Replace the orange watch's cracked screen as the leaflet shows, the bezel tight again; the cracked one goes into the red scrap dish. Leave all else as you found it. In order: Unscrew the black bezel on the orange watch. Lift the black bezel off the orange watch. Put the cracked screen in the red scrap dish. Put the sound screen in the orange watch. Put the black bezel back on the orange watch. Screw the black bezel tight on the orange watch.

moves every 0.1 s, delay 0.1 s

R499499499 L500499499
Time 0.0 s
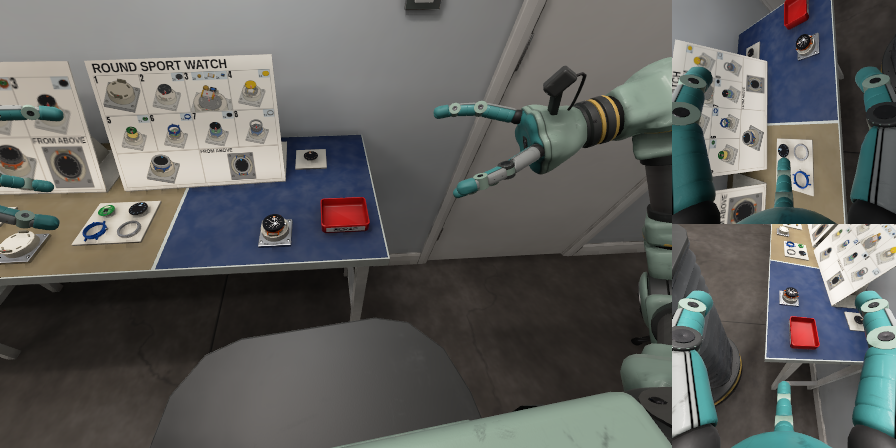C549 R545562335410544505519528594142t500418647i571541647m429541647e622587289 L400559323566559547543521412142t500582647i571459647m429459647e424493293

B502499505
B506496516
B511493532
B516490548
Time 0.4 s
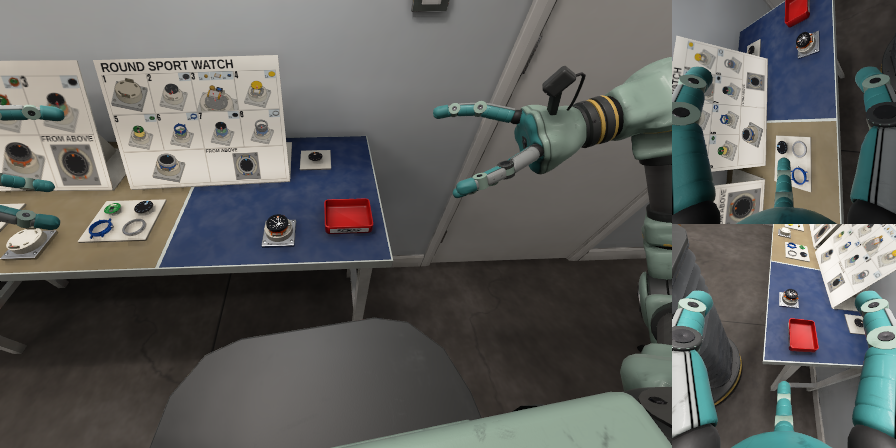C549 R542565338410544503517528595142t500418647i571541647m429541647e620590295 L397561324565559548545521413142t500582647i571459647m429459647e422496295

B521488560
B524486567
L499499499 B525486571
B525486570
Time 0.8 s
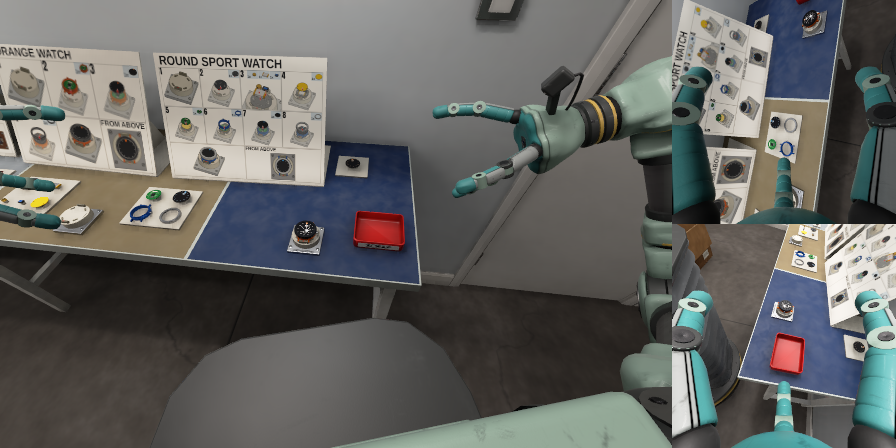C549 R540565343410543501515528595142t500418647i571541647m429541647e618590300 L395561325564559549547521414142t500582647i571459647m429459647e420495296

B523487565
R499498497 B520489555
B515491543
B509494527
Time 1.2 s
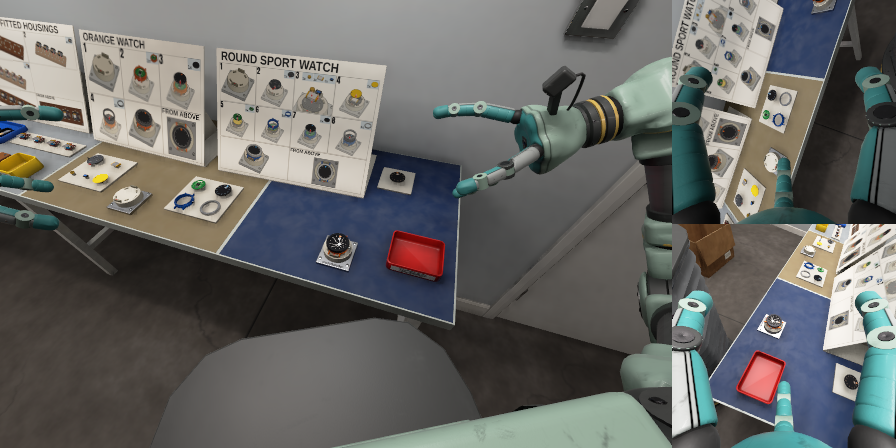C550 R547566337410544503516528595142t500418647i571541647m429541647e624591294 L401562322564559548545521413142t500582647i571459647m429459647e426496292

B504498511
hold
hold
hold
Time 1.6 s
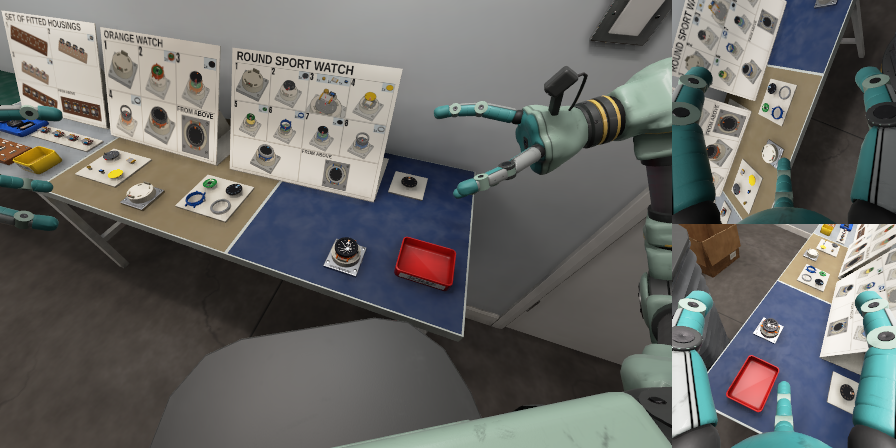C551 R548565330410544504518528594142t500418647i571541647m429541647e625591286 L402562318565559547544521413142t500582647i571459647m429459647e427496288

hold
hold
hold
R499498498499501500500
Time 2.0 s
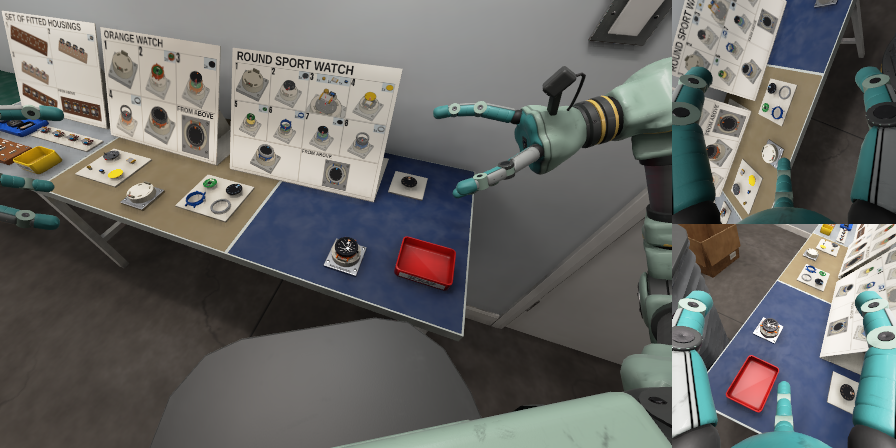C551 R548566331410543504518528594142t500418647i571541647m429541647e625591286 L403562319565559547544521413142t500582647i571459647m429459647e427496289

R497499498497501500500
R496499499495502499500
R495500499494503499500
R494499500492504499500
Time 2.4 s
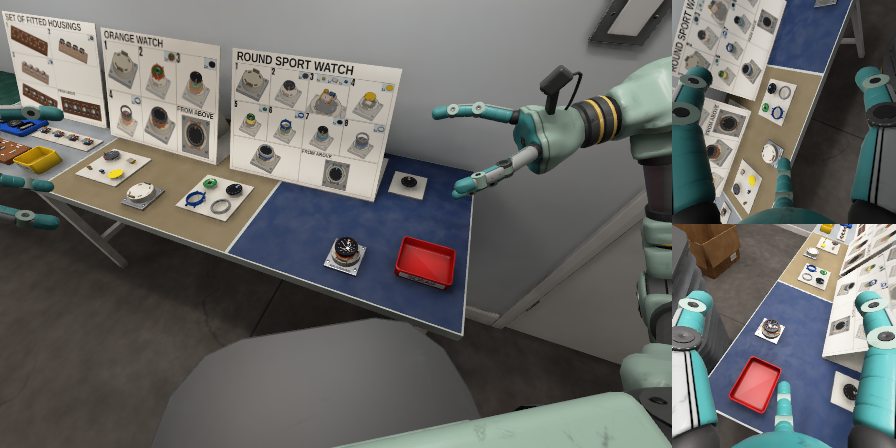C551 R547566331410544504520532593142t500418647i571541647m429541647e625591287 L403562319565559547544521413142t500582647i571459647m429459647e427496289

R492499500490504499500
R491499500488505499500
R489500500486506499500e498494507
R488500500485507498500e498495507
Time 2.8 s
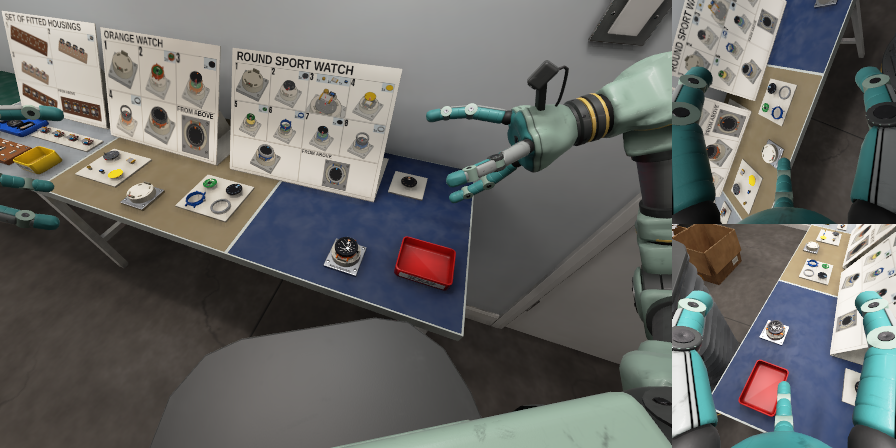C551 R545566331411546503525542587142t500418647i571541647m429541647e624590289 L403562319565559547544521413142t500582647i571459647m429459647e427496289

R487500500483508498500e498493508
R487501500482509498500
R486501500480510498500
R484501499479511497500e494495511
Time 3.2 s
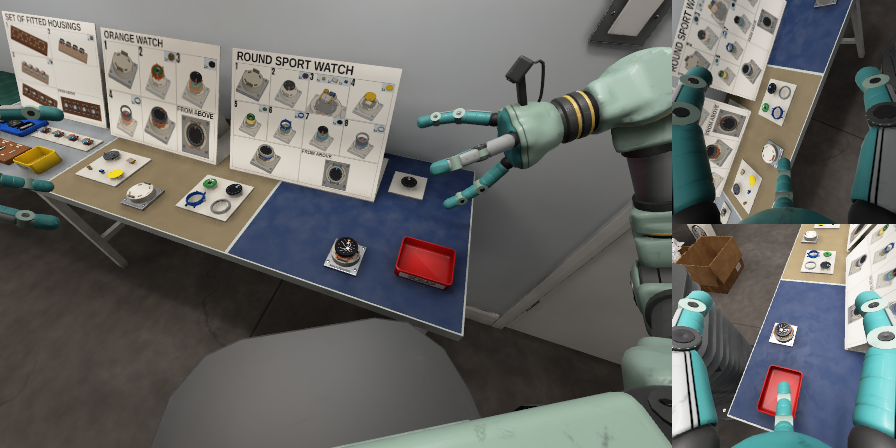C551 R541567332412548502533557575142t500418647i571541647m429541647e623588291 L403562319565559547544521413142t500582647i571459647m429459647e427496289

R483501499478512497500e494493512
R483501499477513497500e494492512
R482501499476514497500e493492513
R482501499474515496500e493490514
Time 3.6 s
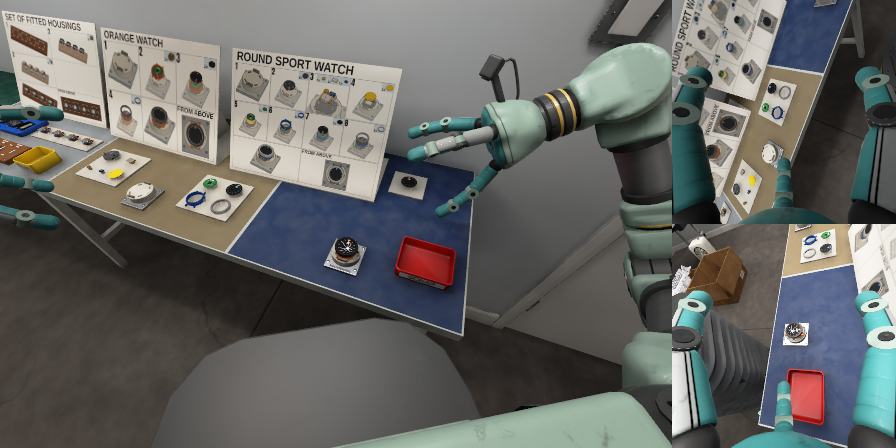C551 R536568332415552501544572554142t500418647i571541647m429541647e621586295 L403562319565559547544521413142t500582647i571459647m429459647e427496289

R481502499473516496500e493489514
R481502499473517495500e493488514
R481502498473519495500e492489514
R480502498472520495500e494487513
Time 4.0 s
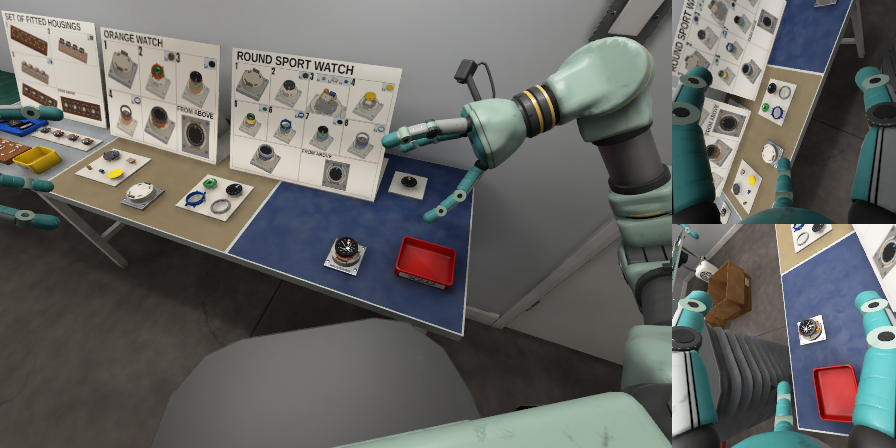C551 R530569332418557500555580523142t500418647i571541647m429541647e619582299 L403562319565559547544521413142t500582647i571459647m429459647e427496289

R480503498472521495500e492486514
R481503498472522495500e493486513
R482503497472523495500e492486513
R482503497471524494500e492483514
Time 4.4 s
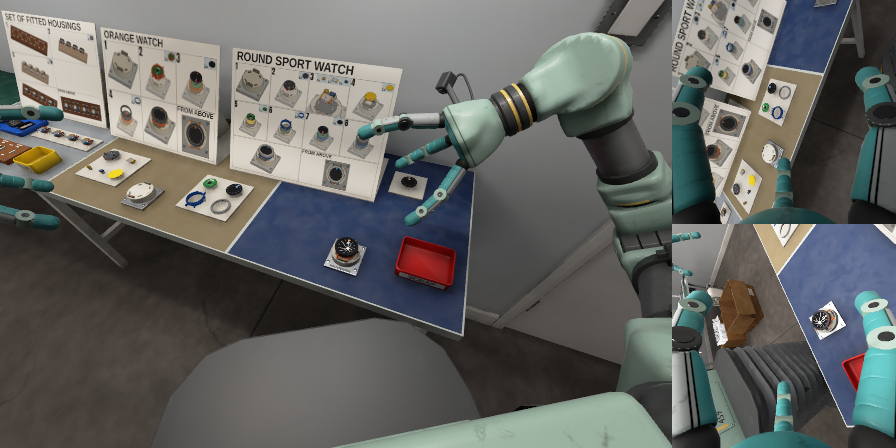C551 R525570331421562501561578485142t500418647i571541647m429541647e617578303 L403562319565559547544521413142t500582647i571459647m429459647e427496289

R482504497471525494500e493484513
R483504497472526494500e492483513
R484504497473527494500e493483512
R485505496473527495500e492482511
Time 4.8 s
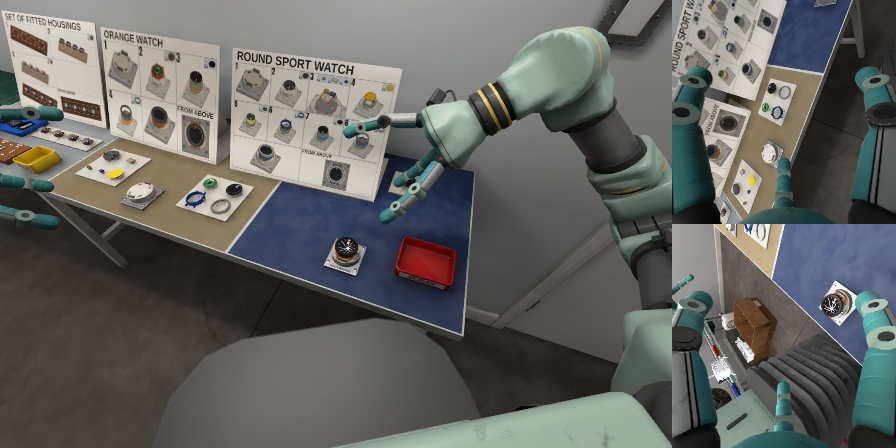C551 R519572331426567502557563447142t500418647i571541647m429541647e615573307 L403562319565559547544521413142t500582647i571459647m429459647e427496289

R485505496473528495500e492482511
R486505496474529495500e494481510
R487505497475530495500e493481510
R489506497476530495500e493481509
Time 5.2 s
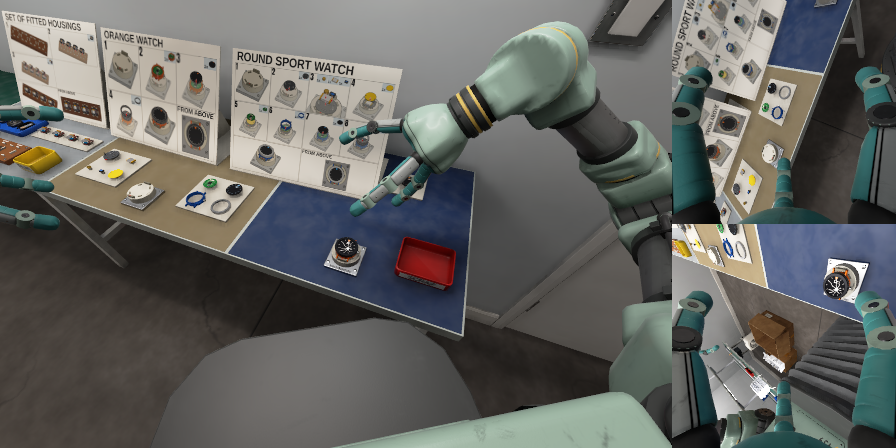C551 R515574330431573504539541417142t500418647i571541647m429541647e613567310 L403562319565559547544521413142t500582647i571459647m429459647e427496288

R490506497477531495500e492480509
R491506497477531496500e492479508
R492506497478531496500e492481508
R493505498480531497500e495481506
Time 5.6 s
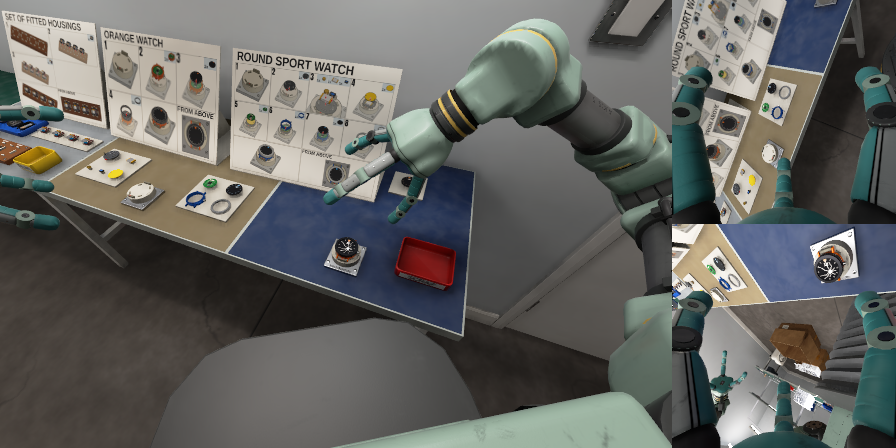C551 R512577329437577507510517402142t500418647i571541647m429541647e611561312 L403562319565559547544521413142t500582647i571459647m429459647e427496289

R494506498481531497500e494481506
R495505498482531497500e493480506
R496506498482530497500e494482506
R497505499483530498500e495482504
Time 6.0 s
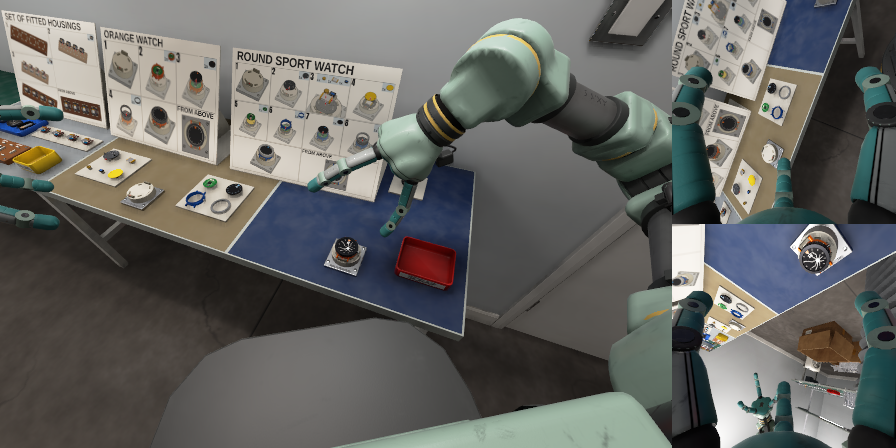C551 R511579329443581511478497403142t500418647i571541647m429541647e610555314 L403562318565559547544521413142t500582647i571459647m429459647e427496288

R499505499485529499500e497482502
R499505499486528499500e497482502
R500505499487527499500e496483502
R500505499488527499500e497484502
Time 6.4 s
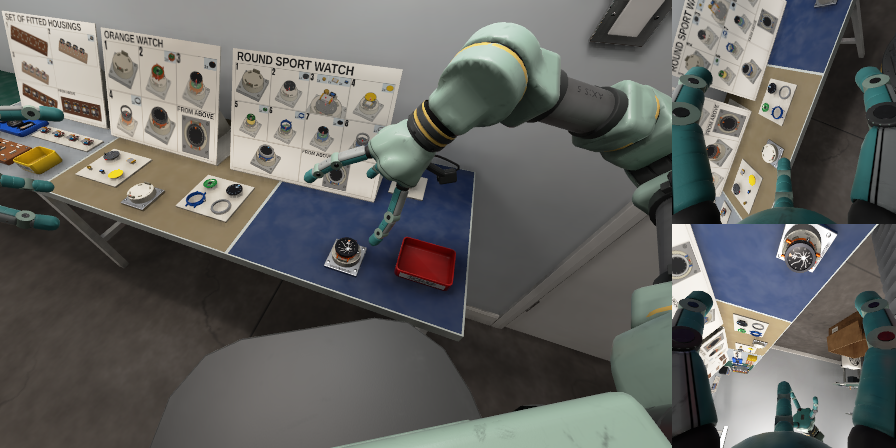C551 R510581329448584514450483415142t500418647i571541647m429541647e609549314 L403562318565559547544521413142t500582647i571459647m429459647e427496289

R501504500489526500500e497485501
R501504500490524500500e497486501
R502503500491523500500e497487501
R502503500492521500500e497488501
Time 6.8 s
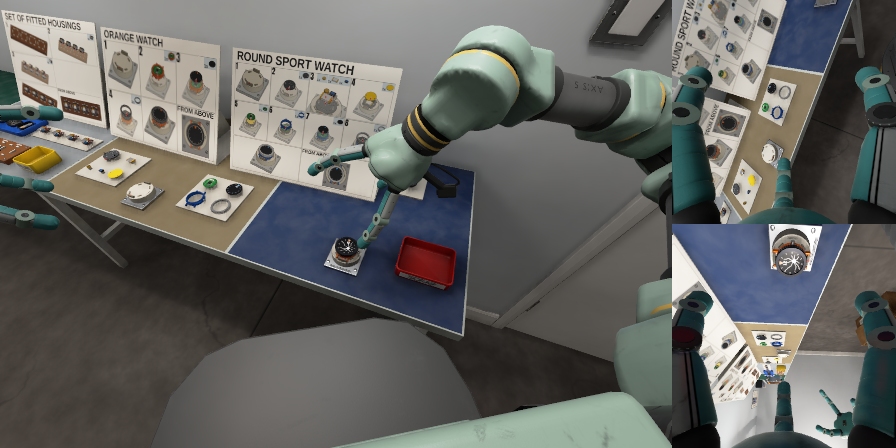C551 R511583330452586518429474434142t500418647i571541647m429541647e608544314 L403562319565559547544521413142t500582647i571459647m429459647e427496288

R502502500492520500500
R502502500493518501500e498490500
R503502500494516501500
R503501500495515501500e499490499
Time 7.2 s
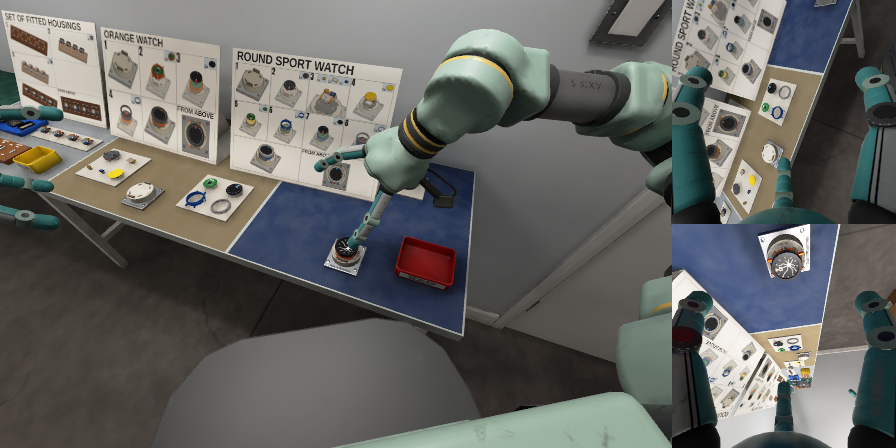C551 R512584330456587520418469452142t500418647i571541647m429541647e607541314 L403562319565559547544521413142t500582647i571459647m429459647e427496288

R503501500496513500500
R502500500497511500500
R501501499497509500500e498496501
R501500499498507501500
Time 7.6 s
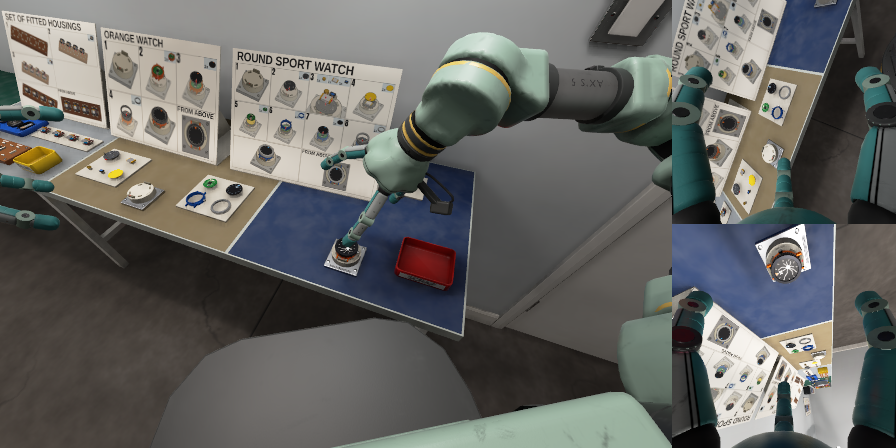C551 R512585331458588522412468464142t500418647i571541647m429541647e607539314 L403562319565559547544521413142t500582647i571459647m429459647e427496289

R501500499498505501500
hold
hold
hold
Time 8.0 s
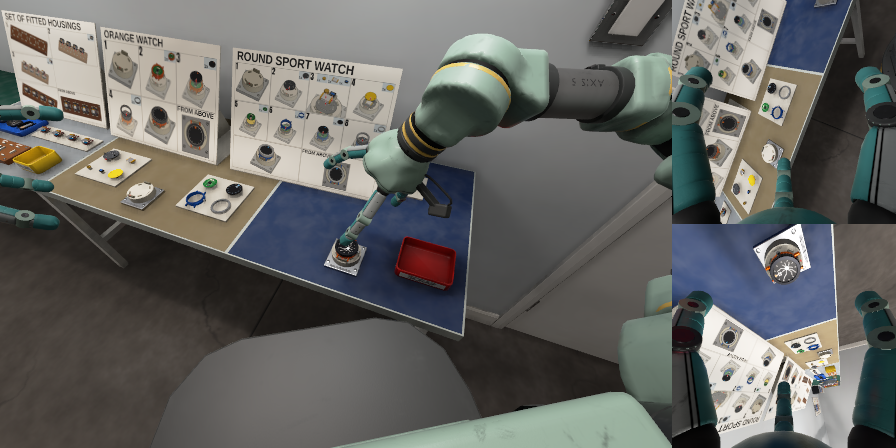C551 R513585331459588522411466469142t500418647i571541647m429541647e607539314 L403562319565559547544521413142t500582647i571459647m429459647e427496288

hold
hold
hold
R500498498
R500497498
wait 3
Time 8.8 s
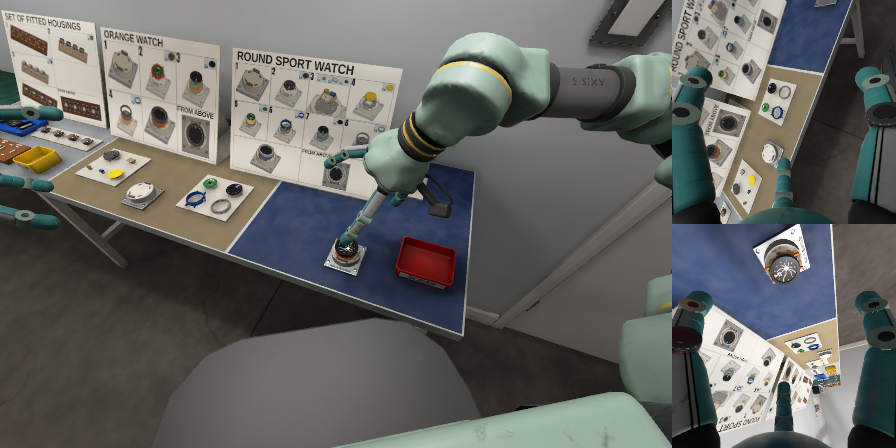C551 R513584330459588522411466469142t500418647i571541647m429541647e607538314 L403562319565559547544521413142t500582647i571459647m429459647e427496288

R500503499t500502500i498499500m502499500
R500509499500500499500t500511500i491495500m509495500
R499517498499499497500t500512500i490494500m510494500e493505505
R498523498498499495500t500510500i491495500m509495500e489502507
R496526498497497491500t500507499i491495499m509495499e481501512
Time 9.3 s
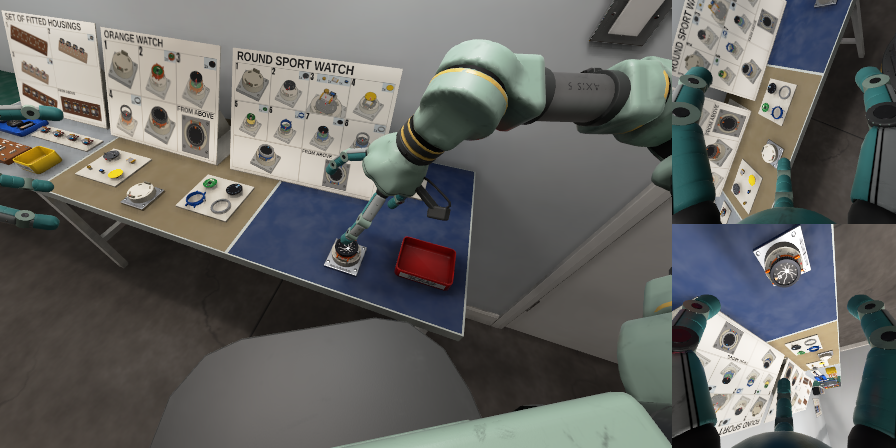C551 R513588330460589521411467469126t500429647i562535647m438535647e606539315 L403562319565559547544521413142t500582647i571459647m429459647e427496289

R494526497496496488500t500506500i491495500m509495500
R493524497494495484500t500505500i491495500m509495500
R491522496493494482500t500506500i490494500m510494500
R491519497492494481500t500507500i490494500m510494500
